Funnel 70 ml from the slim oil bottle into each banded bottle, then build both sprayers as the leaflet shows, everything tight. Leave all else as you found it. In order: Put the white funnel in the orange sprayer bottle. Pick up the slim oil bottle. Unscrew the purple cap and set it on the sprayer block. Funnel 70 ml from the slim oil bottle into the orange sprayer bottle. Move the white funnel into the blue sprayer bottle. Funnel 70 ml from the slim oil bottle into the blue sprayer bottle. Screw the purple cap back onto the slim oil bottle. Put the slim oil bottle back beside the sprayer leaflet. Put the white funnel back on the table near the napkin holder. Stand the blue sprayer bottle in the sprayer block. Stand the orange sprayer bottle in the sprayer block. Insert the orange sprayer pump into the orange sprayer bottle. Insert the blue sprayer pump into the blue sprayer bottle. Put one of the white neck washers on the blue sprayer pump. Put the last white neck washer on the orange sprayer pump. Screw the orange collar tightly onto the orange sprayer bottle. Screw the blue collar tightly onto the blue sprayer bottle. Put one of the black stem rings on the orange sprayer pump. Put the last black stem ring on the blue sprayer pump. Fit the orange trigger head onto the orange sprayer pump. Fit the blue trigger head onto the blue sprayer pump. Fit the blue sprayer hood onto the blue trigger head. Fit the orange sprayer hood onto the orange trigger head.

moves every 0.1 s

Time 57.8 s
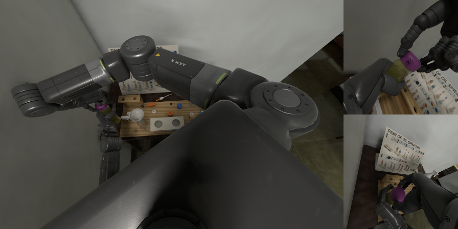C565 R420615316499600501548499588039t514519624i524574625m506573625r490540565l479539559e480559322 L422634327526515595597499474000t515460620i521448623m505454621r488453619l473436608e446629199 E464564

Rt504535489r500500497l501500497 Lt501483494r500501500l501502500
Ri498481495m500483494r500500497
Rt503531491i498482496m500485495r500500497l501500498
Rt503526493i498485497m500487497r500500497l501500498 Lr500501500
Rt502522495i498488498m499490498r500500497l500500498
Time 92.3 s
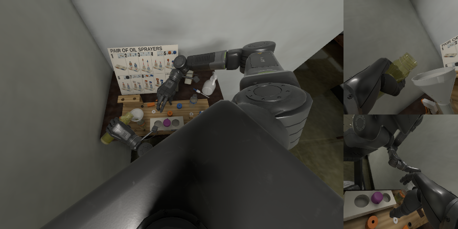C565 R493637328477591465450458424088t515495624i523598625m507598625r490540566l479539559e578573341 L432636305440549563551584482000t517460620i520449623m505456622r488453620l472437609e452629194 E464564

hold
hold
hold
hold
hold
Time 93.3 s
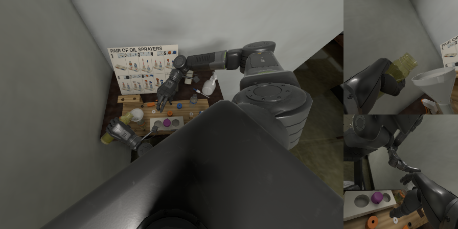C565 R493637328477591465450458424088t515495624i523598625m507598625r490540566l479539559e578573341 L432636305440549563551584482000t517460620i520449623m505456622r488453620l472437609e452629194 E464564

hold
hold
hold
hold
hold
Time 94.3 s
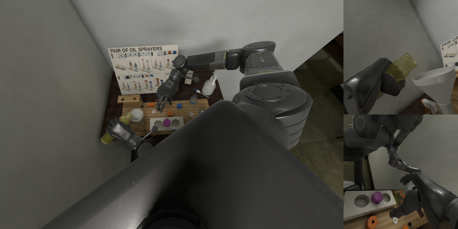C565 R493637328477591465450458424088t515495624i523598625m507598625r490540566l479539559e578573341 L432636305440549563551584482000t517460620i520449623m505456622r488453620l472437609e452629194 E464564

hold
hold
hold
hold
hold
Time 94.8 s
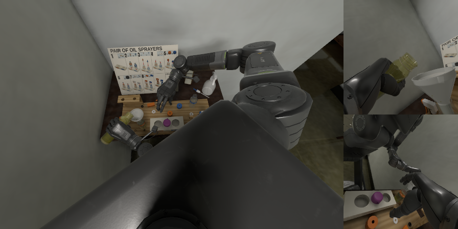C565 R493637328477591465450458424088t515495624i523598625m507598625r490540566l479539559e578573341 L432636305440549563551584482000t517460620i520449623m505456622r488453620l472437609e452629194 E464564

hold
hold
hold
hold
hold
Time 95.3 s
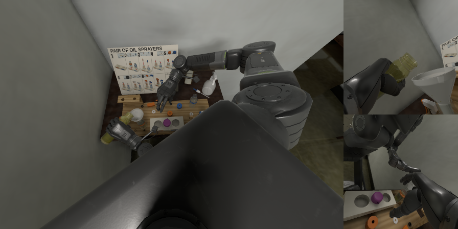C565 R493637328477591465450458424088t515495624i523598625m507598625r490540566l479539559e578573341 L432636305440549563551584482000t517460620i520449623m505456622r488453620l472437609e452629194 E464564

hold
hold
hold
hold
hold
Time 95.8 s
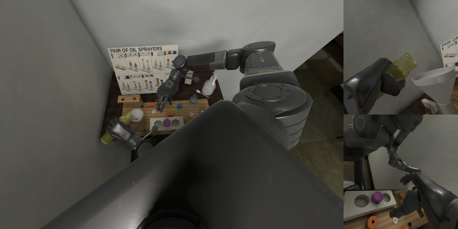C565 R493637328477591465450458424088t515495624i523598625m507598625r490540566l479539559e578573341 L432636305440549563551584482000t517460620i520449623m505456622r488453620l472437609e452629194 E464564

hold
hold
hold
hold
R497498499 L498499499
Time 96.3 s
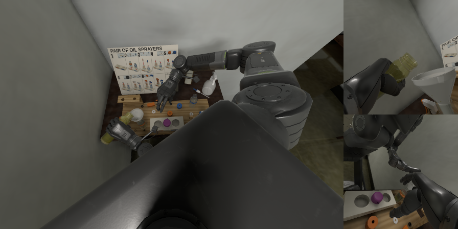C565 R493637328477591465450458424088t515495624i523598625m507598625r490540566l479539559e578573341 L432636305440549563551584482000t517460620i520449623m505456622r488453620l472437609e452629194 E464564

R489496495502502498500 L492499495
R478492491505505495500e493493506 L483499488
R466489485507507491500e485491510 L473500481
R457486482509509489500e476490513 L466500475
R452484480510510489500e468489515 L462500473
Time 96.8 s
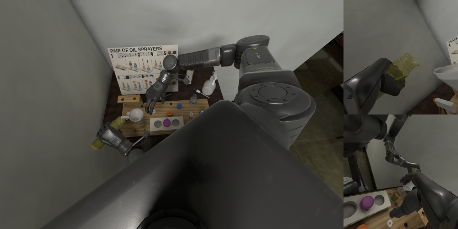C565 R479633323485596476438472427088t515495624i523598625m507598625r490540566l479539559e572571344 L421636297440549563551584482000t517460620i520449623m505456622r488453620l472437609e446628187 E464564

R451483480510510489500 L463499474
R451484480510510489500 L469499478
R453485480510510489500 L477499483
R460487483509509491500 L487499491500499500500
R469489487507507493500e459483506
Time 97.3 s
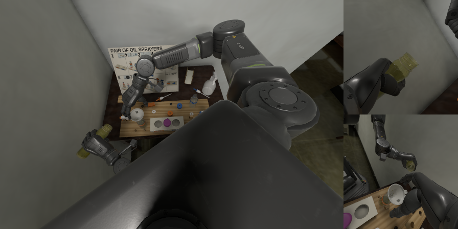C565 R458626315500600494424496435088t515495624i523598625m507598625r490540566l479539559e550563351 L410636289440549563551584483000t517460620i520449623m505456622r488453620l472437609e438624178 E464564

R483494493503505496500e476488503
R494497498501502498500
hold
hold
L500500499
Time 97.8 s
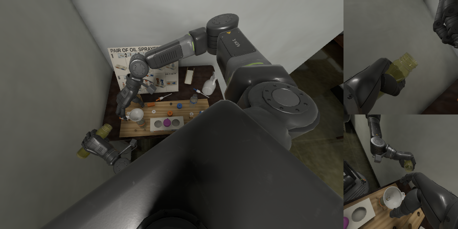C565 R455625314503600495423499437088t515495624i523598625m507598625r490540566l479539559e543560352 L410635289439549562551584483000t517460620i520449623m505456622r488453620l472437609e438624178 E464564

hold
hold
L500499500
hold
hold
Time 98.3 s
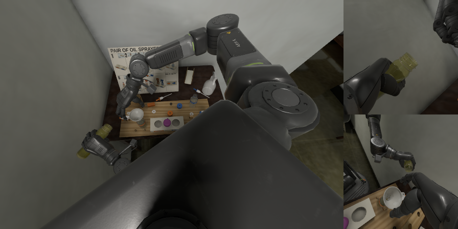C565 R455625314503600495423499437088t515495624i523598625m507598625r490540566l479539559e543560352 L410636289439549562551584483000t517460620i520449623m505456622r488453620l472437609e438624178 E464564

hold
hold
hold
hold
hold
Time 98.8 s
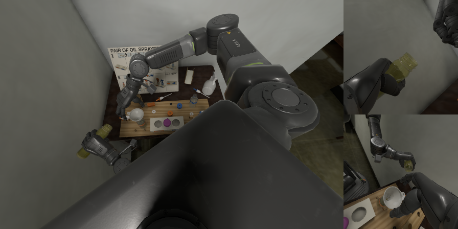C565 R455625314503600495423499437088t515495624i523598625m507598625r490540566l479539559e543560352 L410636289439549562551584483000t517460620i520449623m505456622r488453620l472437609e438624178 E464564

hold
hold
hold
hold
hold
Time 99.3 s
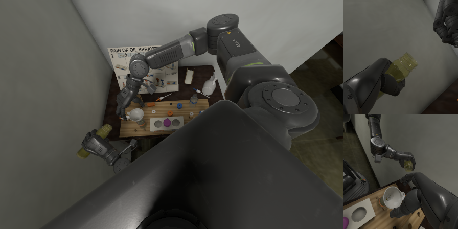C565 R455625314503600495423499437088t515495624i523598625m507598625r490540566l479539559e543560352 L410636289439549562551584483000t517460620i520449623m505456622r488453620l472437609e438624178 E464564

hold
hold
hold
hold
hold
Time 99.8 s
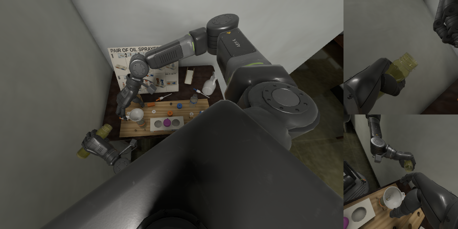C565 R455625314503600495423499437088t515495624i523598625m507598625r490540566l479539559e543560352 L410636289439549562551584483000t517460620i520449623m505456622r488453620l472437609e438624178 E464564

hold
R502511499499500500500
R503522499498500500500
R503526499498500500500
R501520500
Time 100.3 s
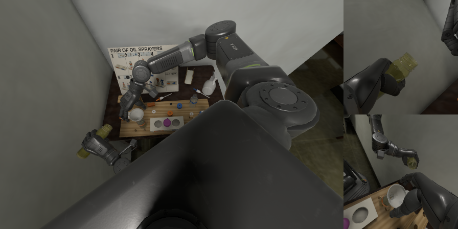C565 R456633313503600493423498437088t515495624i523598625m507598625r490540566l479539559e544564351 L410636289439549562551584483000t517460620i520449623m505456622r488453620l472437609e438624178 E464564

R500511499
hold
hold
R500500500
Rt500505500i500493500m500494500
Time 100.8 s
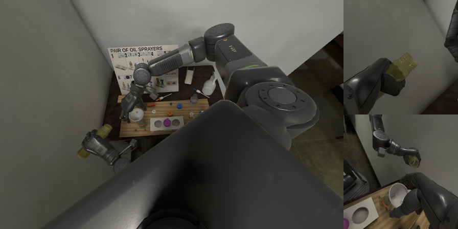C565 R456635313503600493423498437088t515495624i523598625m507598625r490540566l479539559e543566351 L410636289439549562551584483000t517460620i520449623m505456622r488453620l472437609e438624178 E464564

Rt500511500i500489500m500490500
Rt500505501i500497501m500497500
Rt501518501i500492501m500491500r500500498l500501498
Rt500502500i500497500m500497500r500499500l501500500
Rt500498499i500499499l500500501
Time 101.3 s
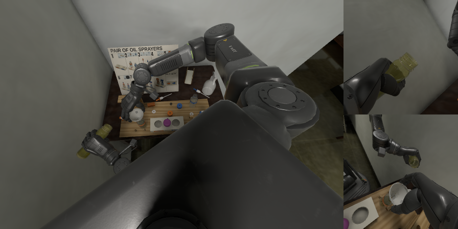C565 R456635313503600493423498437068t515506625i523588626m507589625r490540565l479539559e543566351 L410636289439549562551584483000t517460620i520449623m505456622r488453620l472437609e438624178 E464564

Rt500505500i500499500m500494499r499500500l500500501
Rt501524498i499491500m499488498r500500498l500500498
Rt502537495i499484500m499482497r500500497
Rt502532496r500500497l501501497
Rt501529495i499484499m500481497r500500497l501501497
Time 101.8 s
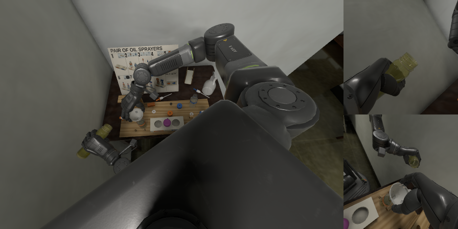C565 R456635313503600493423498437061t516510625i523586626m506586625r490540563l479540557e543566351 L410636289439549562551584483000t517460620i520449623m505456622r488453620l472437609e438624178 E464564

Rt500520497i500489499m500485498r500500497
R500496500t500513499i500493500m500489499r500500497l500500498
R500490500t500509499i500496500m500492499r500501497l500500498
R500484500t500507500i500499500m500494500l500500498
R500482500t500505500i500500499m500495500r500501498l500501498
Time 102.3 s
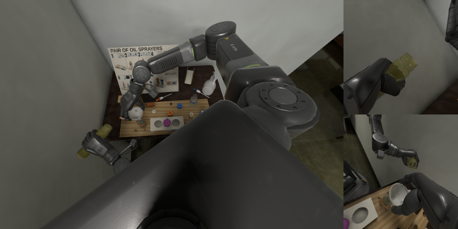C565 R456631313503600493423498437064t515507625i524585626m506585625r490540559l479540553e544564351 L410636289439549562551584483000t517460620i520449623m505456622r488453620l472437609e438624178 E464564

R500481499t500503500i500501500m500496500r500501499
R500481500t500502500i500501500m500496499r500501500l500501500
R500484500m501497499r500501502l500500502e502489502
R500491500t499502500r500500503l501499503
Rt499502500m500498500r500500503l501499503
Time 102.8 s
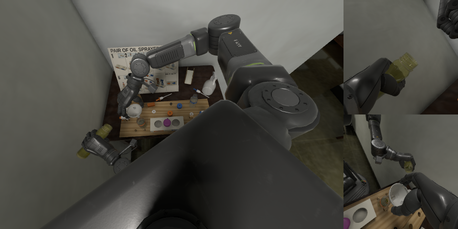C565 R456624313503600493423498437066t515505624i524587625m507586625r490541560l479540555e545560352 L410636289439549562551584483000t517460620i520449623m505456622r488453620l472437609e438624178 E464564

Rr500499503
Rl500499502
Rt500504500m500497500
Rl500499500
Ri500499500m500496500r500501499l500501499
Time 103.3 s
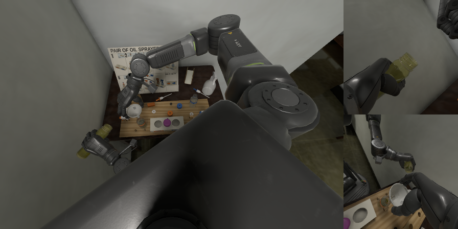C565 R456624313503600493423498437066t514505624i524587625m506586626r490540563l479539557e545560352 L410636289439549562551584483000t517460620i520449623m505456622r488453620l472437609e438624178 E464564

hold
Rt500502500i499500500
Rm500497499
Rt500502500i500501500r500499501l501499501
hold
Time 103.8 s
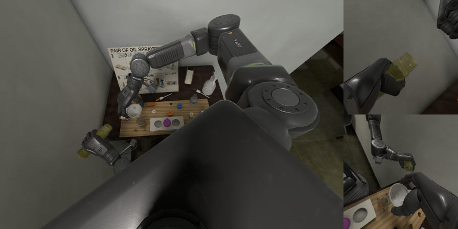C565 R456624313503600493423498437067t514504624i523587625m506585625r490541562l479540556e545560352 L410636289439549562551584483000t517460620i520449623m505456622r488453620l472437609e438624178 E464564

Rt500502500m500498500r500499502l500499502
hold
hold
R511499505500506500500
R523499511500513500500
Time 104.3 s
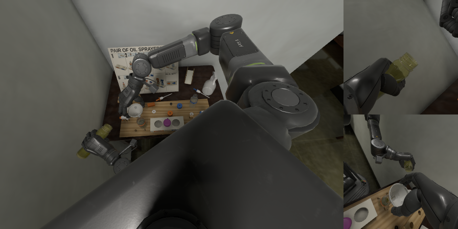C565 R459624314503600493420498440068t514504624i524587625m506586625r490540564l478539558e546560352 L410636289439549562551584483000t517460620i520449623m505456622r488453620l472437609e438624178 E464564

R538499518500521500500t501503501
R547499520501525501500
R551499522501528501500m500497500
R551499522501528500500t500508500i500498500m500495500r500501499l501501499
R551500523500528500500t500513500i500495500m500493499r500501498l501501498
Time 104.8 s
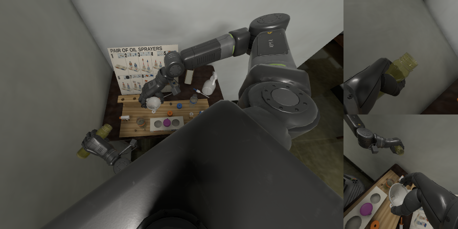C565 R481624325498600494402497480066t515505625i524587625m506586626r490541563l479540557e575556346 L410636289439549562551584483000t517460620i520449623m505456622r488453620l472437609e437624178 E464564

R550500522501528500500t500520499i500491500m500489498r500500497
R550500522501528500500t500518499i499493500r499500497l500500498
R550499523501528500500t500512500i499496500m500491499r499500497l500500498
R550500523501528500500t500508500i499498500m500493499r500500497l500500498
R550500523501529500500t500506500i500499500m500495500r500501497l500501498
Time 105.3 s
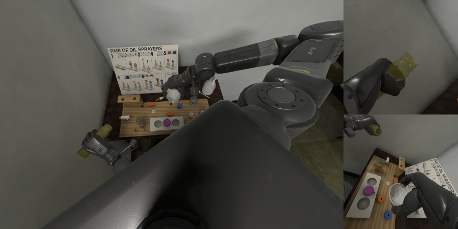C565 R506624336495600497404496528064t515506625i523585626m506585625r490541559l479540554e603552327 L410635289439549563551584483000t517460620i520449623m505456622r488453620l472437609e437624178 E464564

R549501523501529500500t500504500i501500500m500496500l500501498
R549502523501528500500t500503500r500501500l500501500e530487459
R549504523500528500500t500502500i500501500m500496499r500500502l501500501e524490461
R548505523501527500500t500502500m500497499r500500503l501499502e521495462
R541505519501524500500t500502500r500499503l501499503
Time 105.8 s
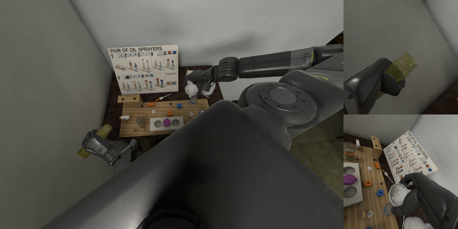C565 R530626347494600501427495569066t515505625i524587625m507585625r490541560l479540554e616546307 L410636289439549562551584483000t517460620i520449623m505456622r488453620l472437609e437624178 E464564

R531504515501518500500t500503500r500499503
R516502508500510499500t500506500i500499500m500496500r500500501
R505500504500504499500l500500499
Rr500501498
Rt500504500
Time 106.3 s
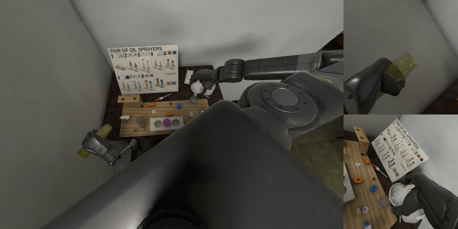C565 R537627350494600502437495577066t515505624i524586625m507586625r490541561l479540555e619546301 L410636289439549562551584483000t517460620i520449623m505456622r488453620l472437609e437624178 E464564

Rt500503500m500496500r499500500
Rt500502500i500501500m500497500r500500501l500500501
Rt500502500r500499502
R498500501t500502500l500500502
Rr500500502
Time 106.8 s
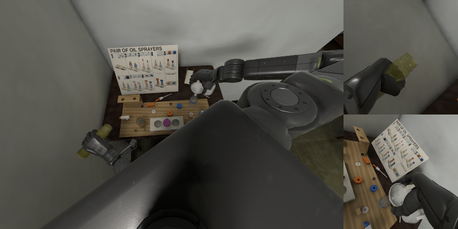C565 R536627351494600502437495577067t515504624i524587625m507586626r490540562l478540557e619546302 L410636289439549562551584483000t517460620i520449623m505456622r488453620l472437609e437624178 E464564

Rt500502500
Rl501499501
Rr500500501
Rt500502500
hold
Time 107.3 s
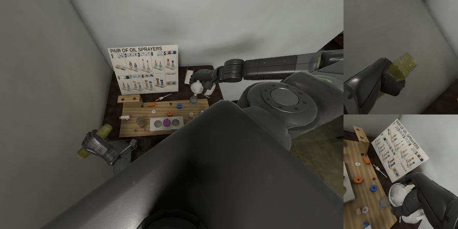C565 R536627351494600502437495577067t515504624i524587625m507585626r490541564l479539558e619546302 L410636289439549562551584483000t517460620i520449623m505456622r488453620l472437609e437624178 E464564

hold
Rr500500501l500500501
hold
R499501501
R499505501
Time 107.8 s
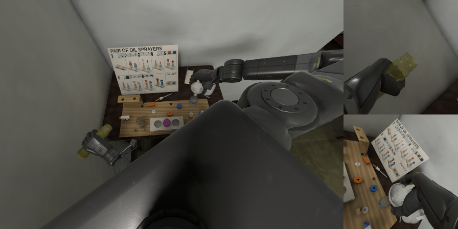C565 R536628351494600502437495577067t515504624i524587625m507585626r490541565l479539559e619546302 L410636289439549562551584483000t517460620i520449623m505456622r488453620l472437609e437624178 E464564

R498510502501500500500
R498514502
R498516501
R499514500
R499511500
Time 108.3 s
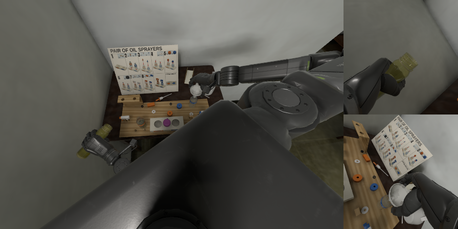C565 R536635351494600503437494577067t515504624i524587625m507585626r490541565l479539559e617548305 L410636289439549562551584483000t517460620i520449623m505456622r488453620l472437609e437624178 E464564

R499506499
Rt500501500m500499500
Rt500501500m500499500
Rt500499500i500501500m500501500
Rt500498500i500502500m500502500
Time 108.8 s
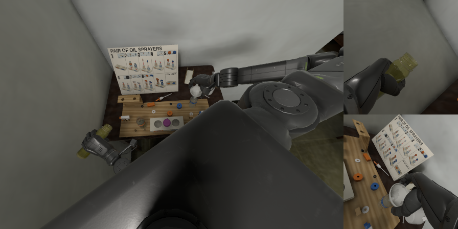C565 R536636351494600503437494577069t515503624i524588625m507586626r490541565l479539559e617548306 L410636289439549562551584483000t517460620i520449623m505456622r488453620l472437609e437624178 E464564

Rt500497500i500503500m500503500
Rt500497500i500503500m500503500
Rt500493500i500507500m500509500
Rt500495500i500507500m500509500r500500501
Rl500500501
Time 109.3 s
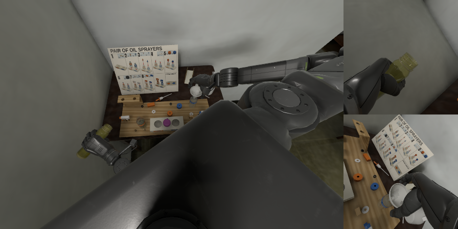C565 R536636351494600503437494577085t515496624i524596626m507596626r490541565l479539559e617548306 L410636289439549562551584483000t517460620i520449623m505456622r488453620l472437609e437624178 E464564

hold
R498497500
R498490501
R499483501
R499480500
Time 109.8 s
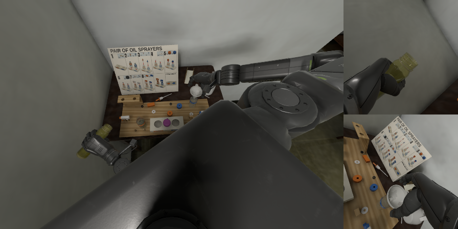C565 R536632351494600503437494577086t515496624i524597626m507597626r490541566l479539560e618547304 L410636289439549562551584483000t517460620i520449623m505456622r488453620l472437609e437624178 E464564

R499483499
R498490500
hold
hold
hold
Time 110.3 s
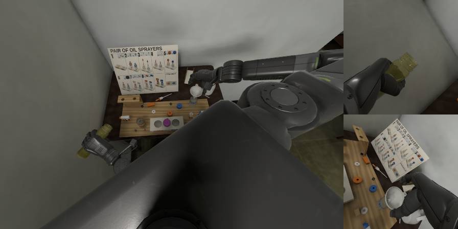C565 R536628351494600503437494577086t515496624i524597626m507597626r490541566l479539560e618546303 L410636289439549562551584483000t517460620i520449623m505456622r488453620l472437609e437624178 E464564

hold
hold
R499499500
hold
hold
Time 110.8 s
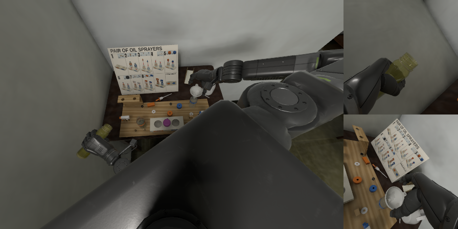C565 R536628351494600503437494577086t515496624i524597626m507597626r490541566l479539560e618546303 L410636289439549562551584483000t517460620i520449623m505456622r488453620l472437609e437624178 E464564

hold
hold
R499490500 L498492500503500496500
R499480500 L498485499507501492500
R499473500 L498480499510501490500
